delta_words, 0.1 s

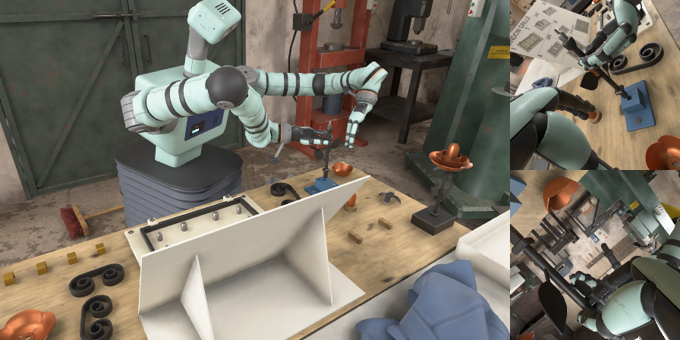R 219 412 964, 81 1 -58, 58 3 81, 2, tips 13 32 104, 17 46 105, 4 46 105. L 309 432 1031, 0 100 1, 47 0 88, 81, tips 13 10 103, 18 -89 104, 3 -90 105. Base. Camera 576, 0 47 88, 100 -1 0

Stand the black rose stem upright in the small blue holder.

R right 0 tipaway 0 close 2t500511497i500491496m499497498 L right 0 B500500500
